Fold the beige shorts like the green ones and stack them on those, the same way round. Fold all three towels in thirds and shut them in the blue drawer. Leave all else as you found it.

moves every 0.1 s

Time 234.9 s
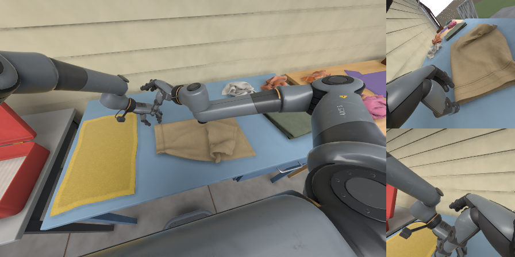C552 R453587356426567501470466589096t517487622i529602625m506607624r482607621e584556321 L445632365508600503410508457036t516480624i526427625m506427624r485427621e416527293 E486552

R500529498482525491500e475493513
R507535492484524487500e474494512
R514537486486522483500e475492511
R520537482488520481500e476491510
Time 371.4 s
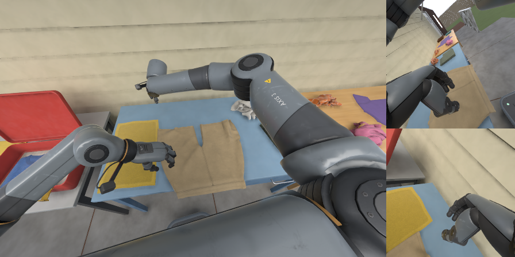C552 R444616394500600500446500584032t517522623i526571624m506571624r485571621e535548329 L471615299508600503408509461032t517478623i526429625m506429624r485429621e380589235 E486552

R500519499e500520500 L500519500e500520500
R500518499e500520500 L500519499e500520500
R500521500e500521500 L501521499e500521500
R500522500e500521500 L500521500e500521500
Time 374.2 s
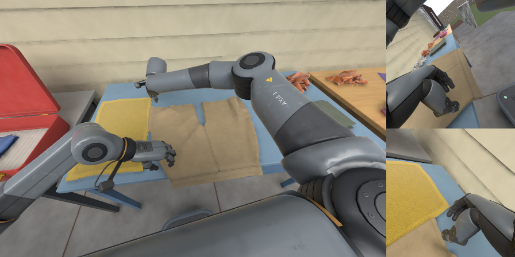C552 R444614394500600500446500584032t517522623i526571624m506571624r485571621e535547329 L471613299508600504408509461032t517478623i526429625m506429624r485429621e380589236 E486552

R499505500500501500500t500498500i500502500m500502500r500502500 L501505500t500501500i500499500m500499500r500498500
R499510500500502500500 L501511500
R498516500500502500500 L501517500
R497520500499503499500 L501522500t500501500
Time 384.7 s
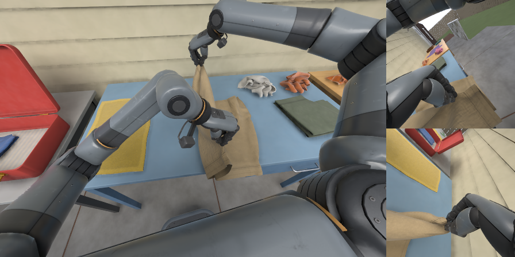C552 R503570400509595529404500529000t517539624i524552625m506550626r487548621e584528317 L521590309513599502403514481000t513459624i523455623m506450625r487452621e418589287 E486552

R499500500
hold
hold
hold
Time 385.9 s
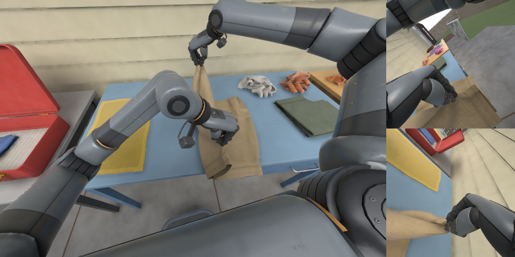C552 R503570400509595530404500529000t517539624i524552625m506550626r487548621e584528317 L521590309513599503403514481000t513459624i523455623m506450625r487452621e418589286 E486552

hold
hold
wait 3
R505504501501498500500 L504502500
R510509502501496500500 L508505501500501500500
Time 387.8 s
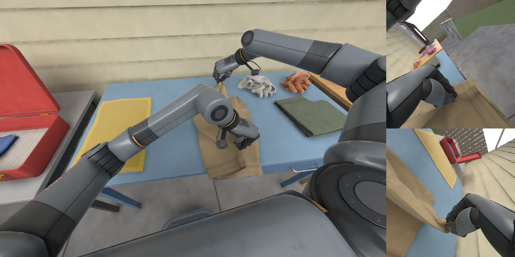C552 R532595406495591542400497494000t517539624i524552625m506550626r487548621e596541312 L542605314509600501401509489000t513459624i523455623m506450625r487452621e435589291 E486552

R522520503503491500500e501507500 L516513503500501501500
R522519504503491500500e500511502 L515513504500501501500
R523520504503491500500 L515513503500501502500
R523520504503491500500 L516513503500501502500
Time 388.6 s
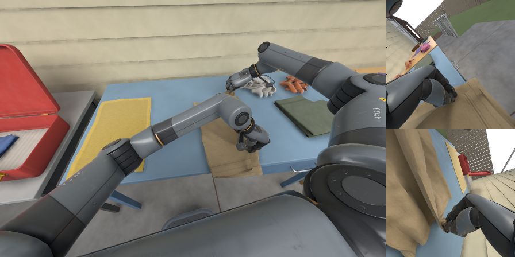C552 R551612410482587547406498467000t517539624i524552625m506550626r487548621e595551314 L556617317503600500400503492000t513459624i523455623m506449626r487452621e448586293 E486552

R523520504503491500500 L516514503500501501500e513486505
R522519504503491500500 L515513503500501501500e515488504
R518516503503492500500 L512511502500501501500m500511494e513490503
R513511502502495500500 L509508500500501501500e509493502
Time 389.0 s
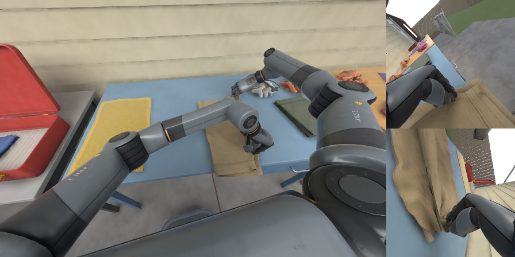C552 R560621412475584548411499455000t517539624i524552625m506550626r487548621e589558318 L562623319500600500400500494000t513458623i523455623m506448626r487452621e454581295 E486552

R506505501501497499500 L504504499
hold
hold
hold
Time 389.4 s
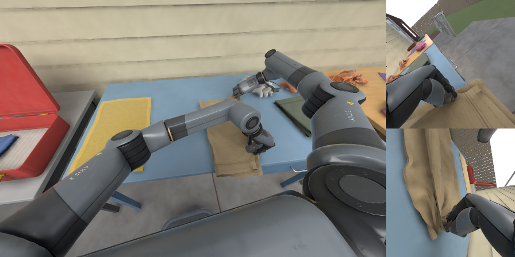C552 R562622412474584548412500452000t517539624i524552625m506550626r487548621e587559319 L563624319500600500400500495000t513458623i523456623m506448626r487452621e455580295 E486552

hold
hold
hold
hold
R500499501
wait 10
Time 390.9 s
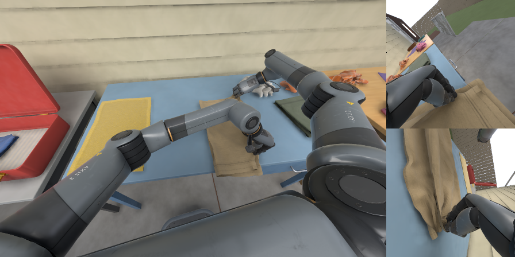C552 R562622412474584548412500452000t517539624i524552625m506550626r487548621e587559319 L563624319500600500400500495000t512457623i523456623m506447626r487452621e455580295 E486552

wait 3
R501500499500499500500 L502501499500500501500
R502501497500498500500 L503502498500500503500e507491502
R504502494499496499500 L505504496500500505500e510486503
R505503492498494498500 L506506495500500506500e513486502
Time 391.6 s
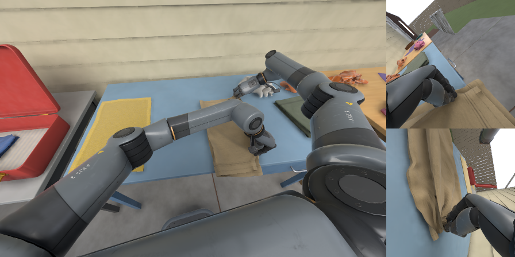C552 R563623410473584546414500450000t516539624i524552625m506550626r487548621e587559319 L564625318496600500400496495000t512457623i523456623m506447626r487452621e458577296 E486552

R504504491498494498500 L507506495500500506500e515488501
R504503491498494499500 L507506495500500506500e515490499
R504503493498495499500 L505505496500500505500e513491499
R503502495499496499500 L504503497500500503500e509491500
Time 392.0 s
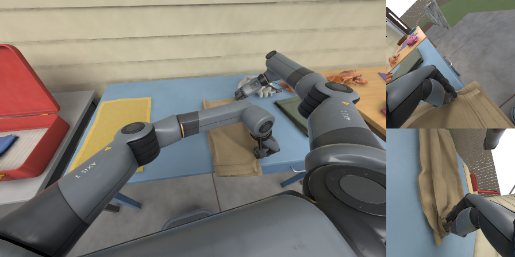C552 R565624407471586541418500442000t516539624i524552625m506550626r487548621e585560320 L566628316487599500401487495000t512457623i523456623m506447626r487452621e464572296 E486552

hold
hold
R500500499499500500500
L500500500
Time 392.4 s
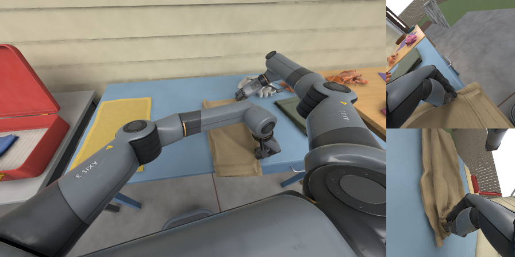C552 R566625406471587540419500441000t516539624i524552625m506550626r487548621e584560321 L567628316486599500401486495000t512457623i523456623m506447626r487452621e465571296 E486552

hold
Lt508473487i499512494
R501500500500501500500t503519491i499491495m500497496r500505500 L501501500t506483492i500503498m500505495r500495501
R502500501500502500500t501500498i501508500m500509498r499513501 L503501500500500498500t504504499i501487502m500491499r499484502e501497501
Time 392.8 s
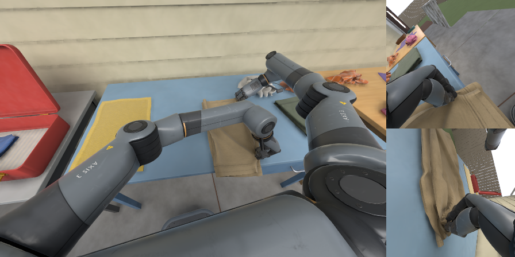C552 R566625406471587540419500442000t516540623i524553625m506551625r487550621e584560321 L567628316487599500401487495000t513457623i523454623m506445626r487449622e466571296 E486552

R505500501501504500500t500485500i502516500m500519499r498523502 L505502500500499496500t503514500i502477502m500486499r498481500e500496502
R506501502502506499500t500482501i502516500m500518501r499516500 L506501501500499496500t502519501i502477501m500488499r499487499e500497501
R508501502502506498500i501513499m500514500r499509499 L507501501500499496500t503518502i502482501m500489499r499493499e500499500
R507500502502506498500t500493500i501505500m500505500r500503498 L507501500500498496500t502509501i501493500m500495499r500495499e500499500
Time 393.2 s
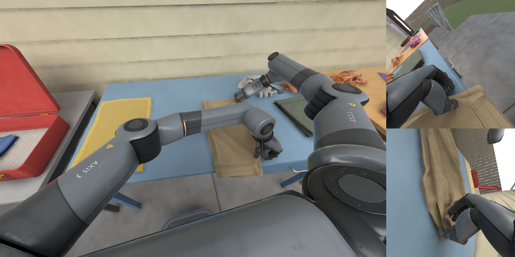C552 R569625407476586544414503449030t517524624i526570624m506570625r486568621e588559318 L570629316492600500401492493028t516475624i526430625m506431625r486433621e465570296 E486552

R507500502502507499500t500499500 L507500500500498496500e500499500
R507500501503507499500m500499500 L507500500500498496500e500498500
R507501501503506498500r500501500 L507500500500498496500r500499500e500498500
R507501502502506498500 L507500499501498496500e499498500
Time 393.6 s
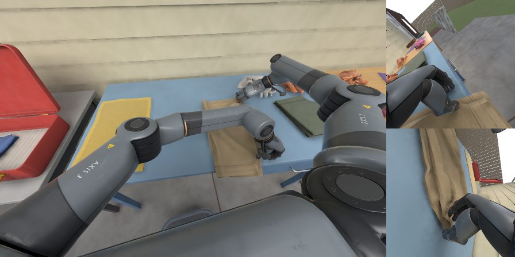C552 R572626408483585550410506458030t517524624i526571625m506570625r485570621e594558314 L574629316498600500401498490031t517477624i526430625m506430624r485430621e466569297 E486552

R506500502502506498500 L506500500501498496500e500497501
R507499502502506498500 L506500500500498496500t500499500e500497501
R507499502502506498500 L506500500500499496500e500499500
R507500503502506498500 L506500500501499496500e499499500
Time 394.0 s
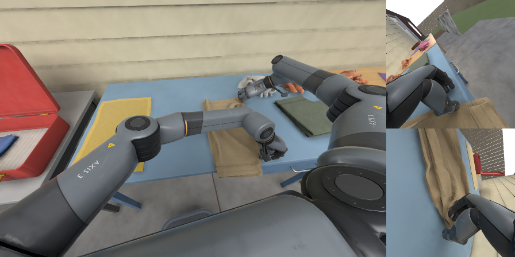C552 R575625410490584554406510467030t517524624i526570625m506570625r485570621e598556312 L577629316504600501401504488031t517477624i526430625m506430624r485430621e466568297 E486552

R507500502503506498500 L506500500501499496500e500498500
R507499502502506498500 L505500500500499496500e500497501
R505499502502505499500 L505499500500499497500e502495501
R503499502501504499500 L503500500500499498500e500498500
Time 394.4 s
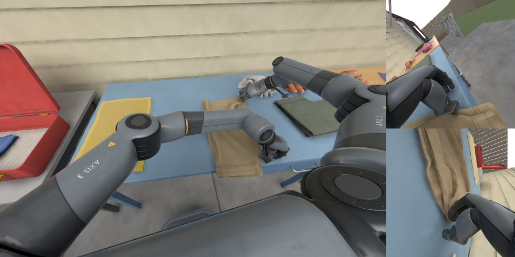C552 R578625411496582557404513475030t517524624i526571625m506570625r485570621e600555309 L579629317509600501401509486030t517476624i526430625m506430624r485430621e467566297 E486552

Le500499500
L500500500500500499500
R500500500
hold
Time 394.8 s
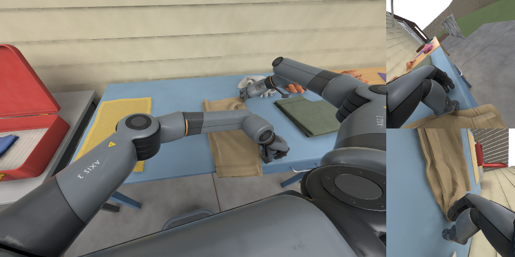C552 R578625411497582557404514476030t517524624i526571625m506570625r485570621e600554309 L579629317510599501401510486030t517476624i526430625m506430624r485430621e467567297 E486552

R501499499 L500498500
R502491498499503500500 L499490500500499499500e495489503
R504481496497507501500 L496481499501498497500e493478508
R506472492495510502500 L491472499501497496500e485467510
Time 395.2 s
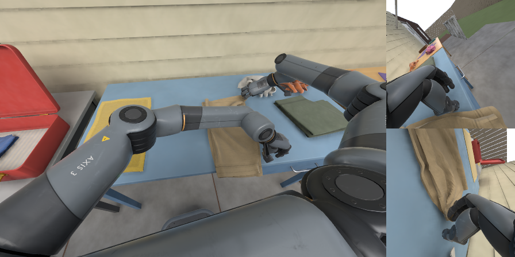C552 R580620409501584554402512482030t517524624i526570625m506570625r485570621e602551307 L578623316513599503402513484030t517476624i526430625m506430624r485430621e465562298 E486552

R507468488493513502500 L486467499501497495500e481459510
R507469486493513503500e511479484 L477468499500496497500e480439506
R507476485492512504500 L467472499499495499500e481429499
R506480486493511505500 L461476500500495500500e478436494
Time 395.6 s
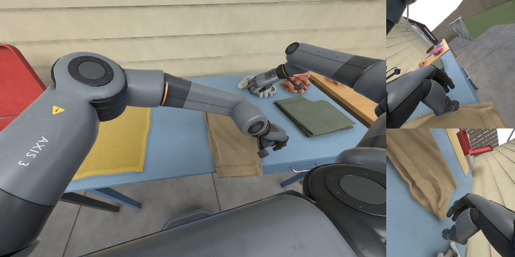C552 R583608403506590544400506500030t517524624i526570625m506570625r485570621e607543301 L567610317517598504404518478030t517476624i526430625m506430624r485430621e456537301 E486552

R504485485493510504500 L458482499500496500500e474451491
R503487487494509503500 L457486498499496500500e472461490
R503489488494509503500 L456488498499496501500e471467488
R503490488494510504500 L456490498499496501500e470471487
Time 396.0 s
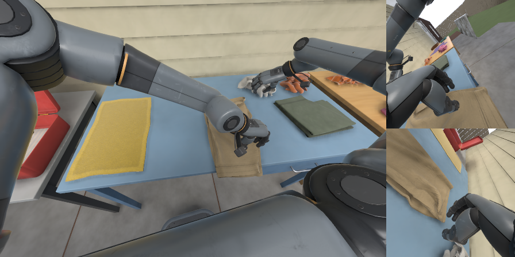C552 R585603397507594534401502514030t517524624i526570625m506570625r485570621e610539295 L549603316517598505406518472030t517476624i526430625m506430624r485430621e444517296 E486552

R504491487494510504500 L456493497499496501500e468477486
R504492487495509503500 L456495496500496500500e467482486
R503494487495508502500 L455496496500496500500e464486485
R503493487494508502500 L455497497500497501500e462490485
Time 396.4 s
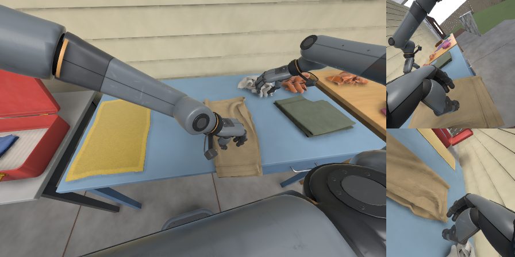C552 R587600391507596526404499528030t517524624i526570625m506570625r485570621e612535290 L529601314517598506408518466030t517476624i526430625m506430624r485430621e430508289 E486552

R503494487494508502500 L455497497499497501500
R503494488495508502500 L455497497499496500500
R503495489495508502500 L455498496500496500500
R502495489495508502500 L456499495500496501500
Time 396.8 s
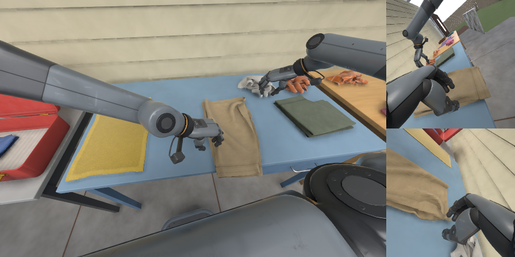C552 R588598386506598517408499539030t517524624i526570625m506570625r485570621e614533285 L509600312516598507410518460030t517476624i526430625m506430624r485430621e412507281 E486552

R502496489495508502500 L456499496500496501500
R503497489495508502500 L455499496500496500500
R502498490495508502500 L457499496499497500500
R501498493496507502500 L464499497499497501500
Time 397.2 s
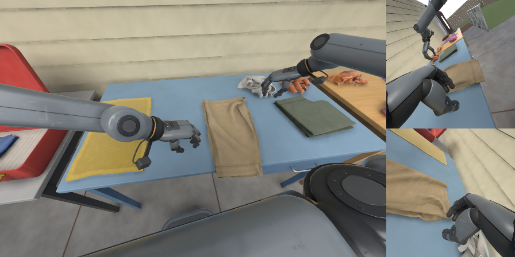C552 R589597381505599509414500550030t517524624i526570625m506570625r485570621e615531282 L491599310516598508413518455030t517476624i526430625m506430624r485430621e394511267 E486552

R500499495498505501500 L474500498
L487501499500499501500
hold
R501501500
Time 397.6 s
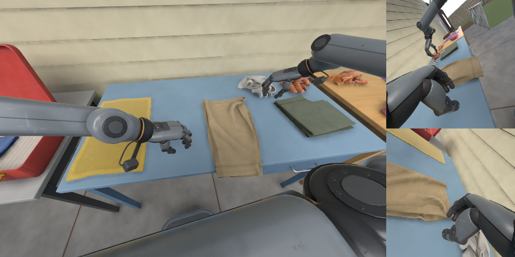C552 R589597380505600508415500553030t517524624i526570625m506570625r485570621e615530280 L485599310515598508413517454030t517476624i526430625m506430624r485430621e389513261 E486552

hold
R499500499499499500500t500498500i500502500m500502500r500502500
R493499498499497499500t500492500i501507500m500508500r499508500
R485500497499495499500t500490500i501509500m500510500r499510500
